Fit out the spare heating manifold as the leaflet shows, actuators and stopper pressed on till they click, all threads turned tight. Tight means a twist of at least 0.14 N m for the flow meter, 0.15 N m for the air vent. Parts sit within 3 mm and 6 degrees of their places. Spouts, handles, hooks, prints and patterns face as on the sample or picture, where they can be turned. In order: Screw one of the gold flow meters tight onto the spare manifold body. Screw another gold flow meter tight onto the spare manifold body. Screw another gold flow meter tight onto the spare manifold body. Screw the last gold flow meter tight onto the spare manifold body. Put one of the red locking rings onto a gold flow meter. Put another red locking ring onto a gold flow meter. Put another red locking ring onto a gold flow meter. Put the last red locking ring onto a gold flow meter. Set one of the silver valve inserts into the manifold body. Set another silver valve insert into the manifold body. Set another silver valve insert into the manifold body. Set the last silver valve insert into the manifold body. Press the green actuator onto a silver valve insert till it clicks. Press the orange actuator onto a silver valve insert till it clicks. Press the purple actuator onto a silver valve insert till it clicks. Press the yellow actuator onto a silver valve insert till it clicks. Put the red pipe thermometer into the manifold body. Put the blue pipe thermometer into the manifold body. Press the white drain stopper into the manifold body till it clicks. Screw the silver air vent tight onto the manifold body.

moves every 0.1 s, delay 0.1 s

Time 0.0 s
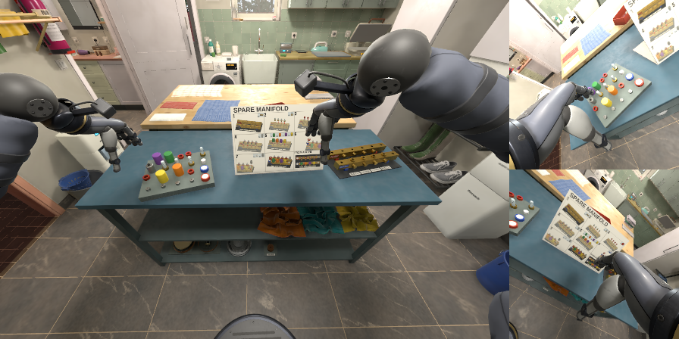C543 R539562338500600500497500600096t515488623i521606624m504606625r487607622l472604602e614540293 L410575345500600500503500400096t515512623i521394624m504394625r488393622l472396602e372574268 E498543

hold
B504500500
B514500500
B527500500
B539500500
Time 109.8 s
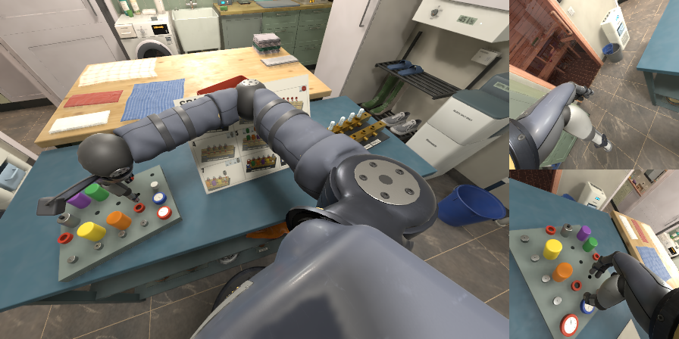C552 R413604306501600500411500545039t515520624i524574625m506574625r490540566l479539560e498558347 L359571175500600500596500473096t515512623i521394624m504394625r488393622l472396602e446520118 E455552

R499510499
hold
R500501500
hold
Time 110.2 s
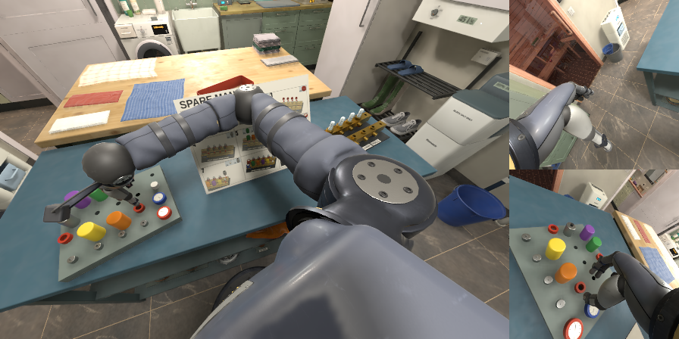C552 R412607305500600500410500544039t515520624i524574625m506574625r490540566l479539560e497560346 L359571175500600500596500473096t515512623i521394624m504394625r487393622l472396602e446520118 E455552

hold
R501505500
R501511500
R500517501
R499520501
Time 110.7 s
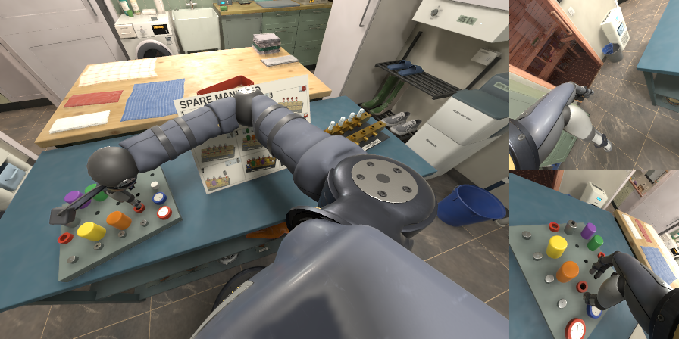C552 R412610305500600500410500544039t515520624i524574625m506574625r490540566l479539560e497562346 L359571175500600500596500473096t515512623i521394624m504394625r488393622l472396602e446520119 E455552

R499520500
R500517500t500504500i500497500m500496500
R501512500t500505500i500489500m500490500
R501508500t500505500m500496500
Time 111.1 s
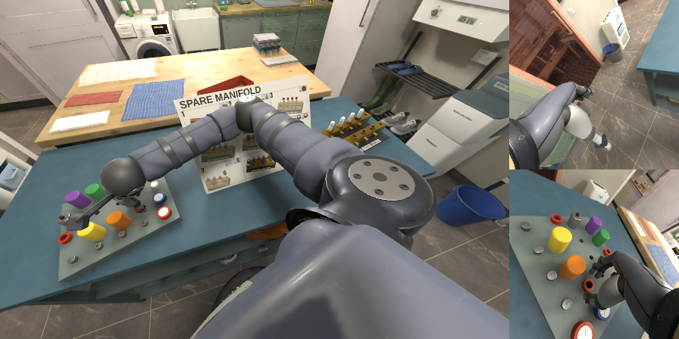C552 R412618306500600500410500544035t515522624i524572625m506571625r490540566l479539560e497567345 L359571175500600500596500473096t515512623i521394624m504394625r488393622l472396602e446520118 E455552

R500504500t500505500i500496500m500495500
R500502500t500504500i500498500m500497500
R500501500t500500499i500501500m501500500
Rt501507498i499496499m500498499r500500499l500500499
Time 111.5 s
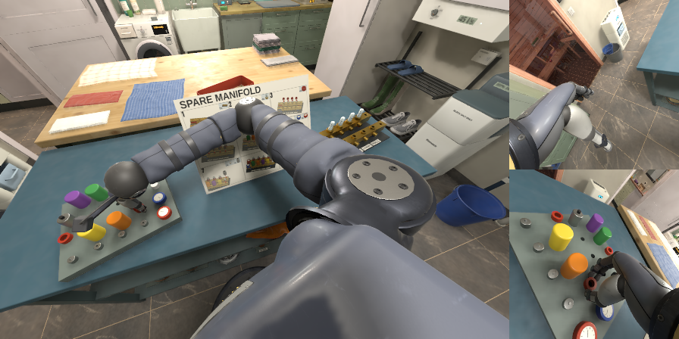C552 R411620306500600500410500544023t515527625i524565625m506565625r490540566l479539560e498568345 L359571175500600500596500473096t515512623i521394624m504394625r488393622l472396602e446520119 E455552

Rt501515496i498492498m500495498r500500497l500500497
Rt502520494i498490497m499492496l501500497
R500499500i499490497r500500497
R500493500t502515496m500493498r500500497l501501497e499493501
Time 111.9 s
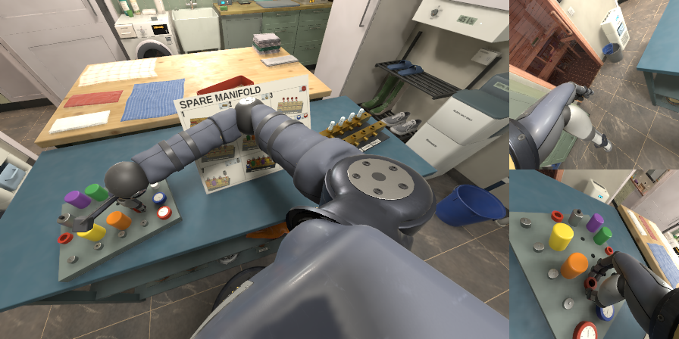C552 R412620306500600500410500544019t515530623i523564625m506564624r490540563l479539557e498568345 L359571175500600500596500473096t515512623i521394624m504394625r487393622l472396602e446520118 E455552

R502487501t502512497i499491498m500495499r500500497
R513481505500498500500r500500497l500500498
R525478509500496500500t502512497r500500497l500500498
R536476513500494500500t501511497i499492498m500496498l500500498
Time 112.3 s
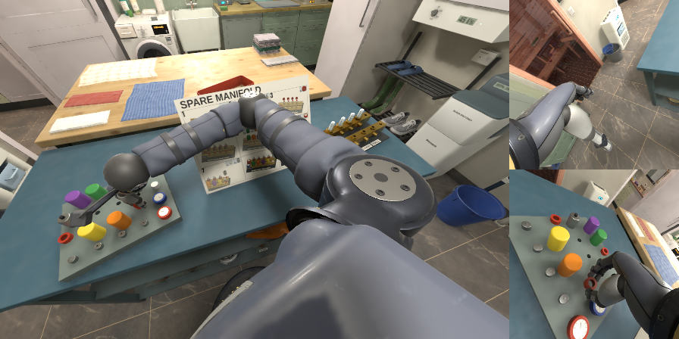C552 R415614307500600500410500543020t515529624i524564625m506563625r491540560l479540554e500565347 L359571175500600500596500473096t515512623i521394624m504394625r487393622l472396602e446520119 E455552

R543475516500493500500r500501498l500501498
R548477517500493499500t502512497e552482517
R549478517500493499500t502513496m500495498r499501499l500501499
R549479517499492499500i498491497r499501499l500501499
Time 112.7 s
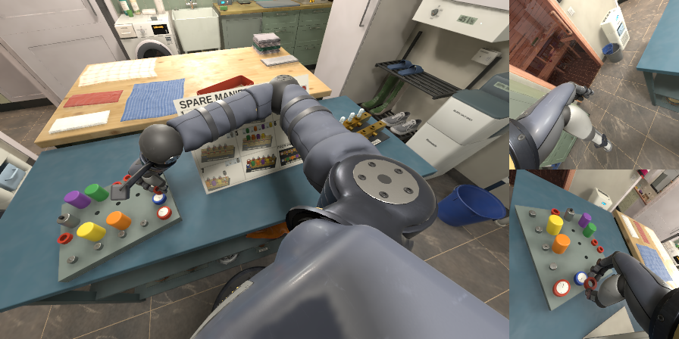C552 R434603313500600501406500534020t515529624i524564625m506563624r491541558l479541552e518558354 L359571175500600500596500473096t515512623i521394624m504394625r488393622l472396602e446520118 E455552

R549479518499492500500
R549480520500492500500t502513497r500501499
R549482521500492499500t502515496r500502499
R548485523500493499500
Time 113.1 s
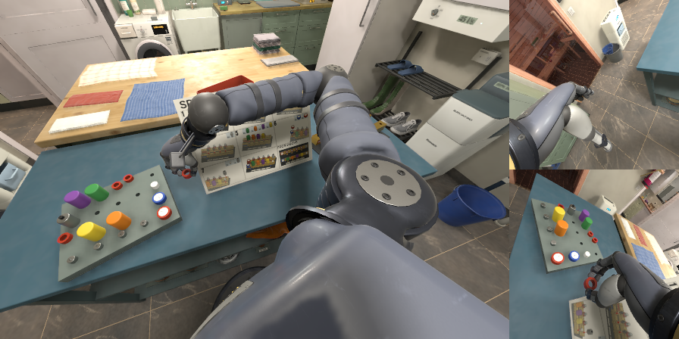C552 R455595322500600500402499522020t515529624i524564625m507563624r490542556l478541551e546554356 L359571175500600500596500473096t515512623i521394624m504394625r487393622l472396602e446520118 E455552

R547487525500493500500
R548489526499494500500
R549491526499495499500t502512497i499492498m499496499
R550492525500496499500t502510498i499493498m499497499
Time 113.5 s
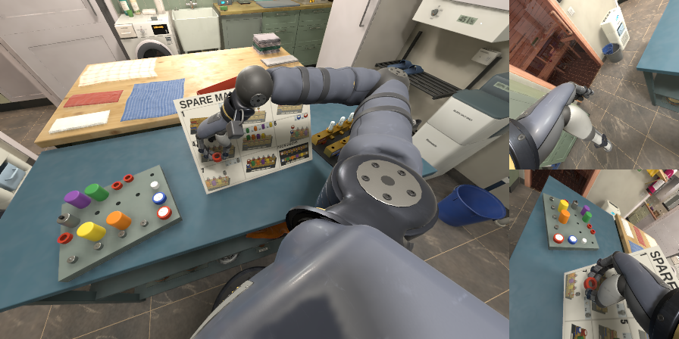C552 R476589332499600500401500513020t514529624i524564625m507563624r490543556l478541551e575551347 L359571175500600500596500473096t515512623i521394624m504394625r487393622l472396602e446520118 E455552

R550493523
R550494522500499500500t502509498i499494498m500498499
R551495522i499493498e538500458
R551496523e533503460
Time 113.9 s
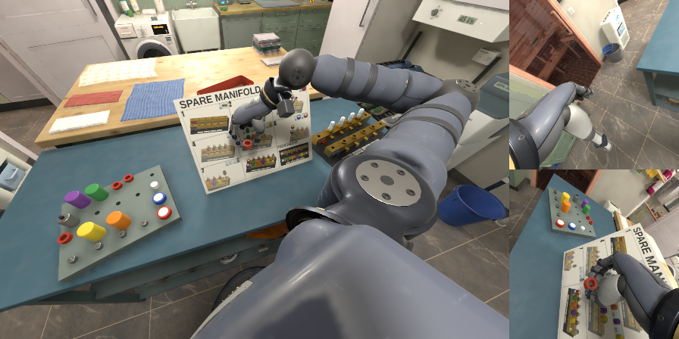C552 R498586342499600500401499510020t515528624i524564625m506563624r490543556l478541551e597550330 L359571175500600500596500473096t515512623i521394624m504394625r488393622l472396602e446520118 E455552

R551497523500501499500e526504462
R551497522500503499500t502511497m500497499e521504464
R551497522500503499500
R551496522500503499500t502512497i499491498m500496499 L500500500
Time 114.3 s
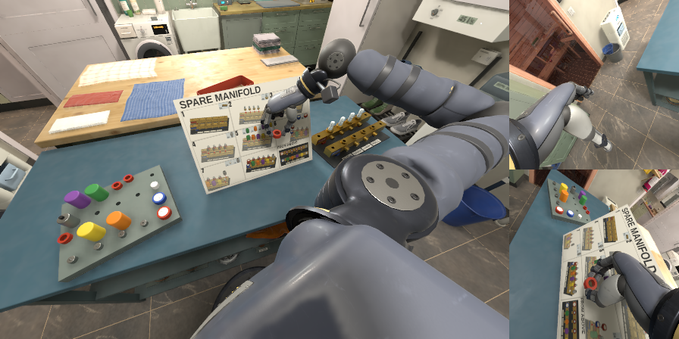C552 R517585351500600500401500512020t515529624i524564625m506563624r490543556l478541551e609551313 L359571175500600500596500473096t515512623i521394624m504394625r487393622l472396602e446520118 E455552

R551496522500504500500m500495499
R551495523500504500500t502514496i499490497
R551495523500504499500t501513497i498491497e504505487
R550496523500504499500t501510498i498493498m500497499
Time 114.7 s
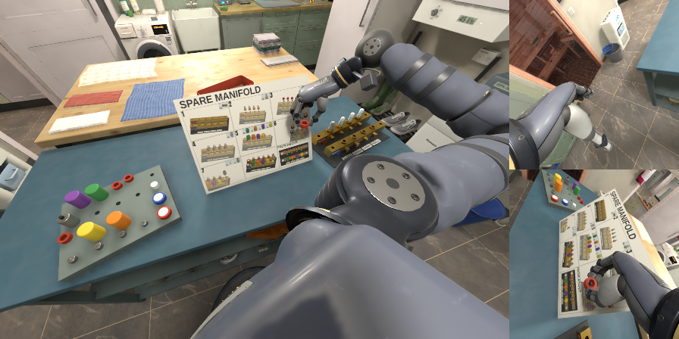C552 R542583362499600500402499518020t515529624i524563625m506563625r490543556l478541551e614552301 L359571175500600500596500473096t515512623i521394624m504394625r487393622l472396602e446520119 E455552

R549498525500504499500
R547503529500504499500t502509498m500498499
R543509532501503499500t502508498i499494498
R537516533500503499500t502507498
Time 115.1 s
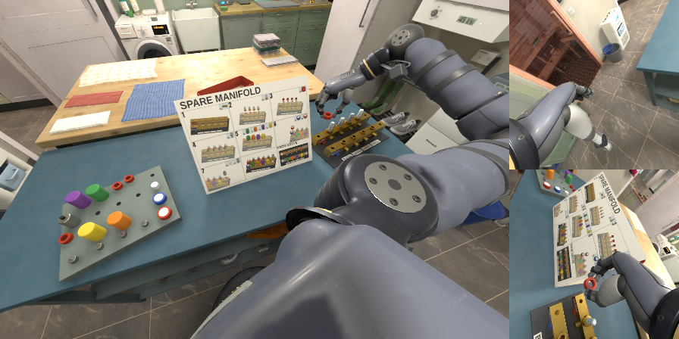C552 R564584373500600500403500524020t514528624i523564625m506563625r490543556l478541551e615554299 L359571175500600500596500473096t515512623i521394624m504394625r487393622l472396602e446520119 E455552

R530521532500503500500m500499499
R523523529t501508498
R518522524501501499500t501511497i499493498m500497499
R512520517501501499500t501514497i499492498m500496499
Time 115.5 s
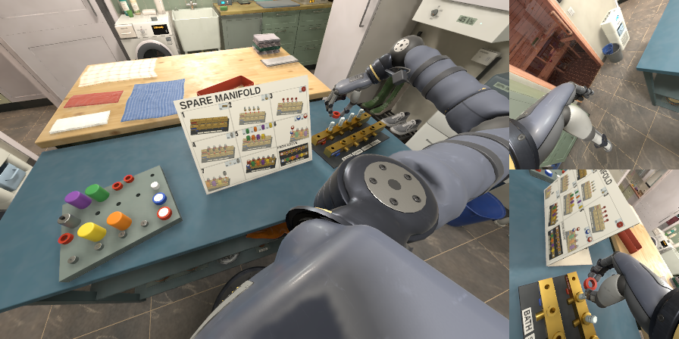C552 R576593386499600499404499527021t515528624i523563625m506563624r490543556l478541551e613554306 L359571175500600500596500473096t515512623i521394624m504394625r488393622l472396602e446520118 E455552

R507519510t502515496i499491497
R503515505m500495498e498506504
R501510501t502508498i499493498m500497499
R500506500t502507498m500498499
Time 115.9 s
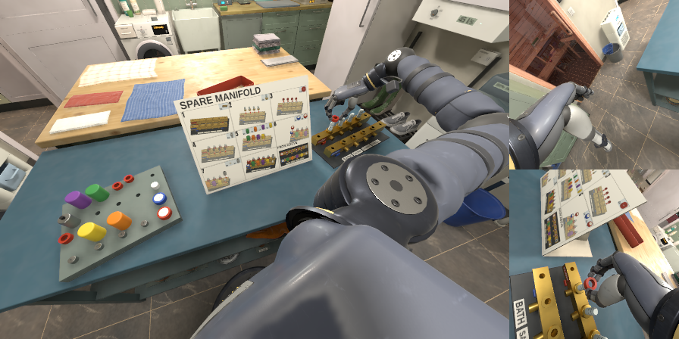C552 R579600390500600500404500528020t514529624i524564625m506563625r490543556l478541551e611555309 L359571175500600500596500473096t515512623i521394624m504394625r487393622l472396602e446520118 E455552

hold
R500501500i499494499
Rt501509498i499494498
Ri499493498
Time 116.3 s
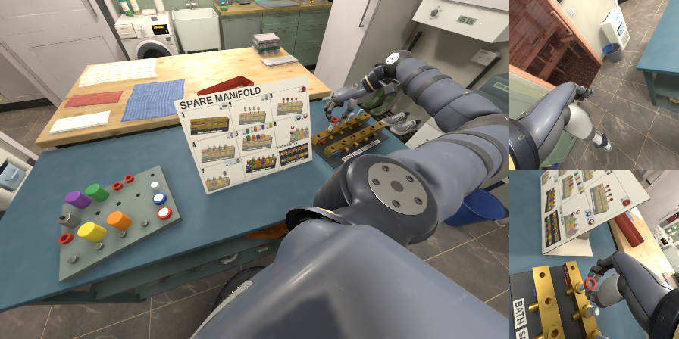C552 R579601390500600500404500528021t515528624i524564626m506563625r490543556l478541551e611555309 L359571175500600500596500473096t515512623i521394624m504394625r488393622l472396602e446520118 E455552

hold
hold
R499501500t502510498
R499502500
R500503500
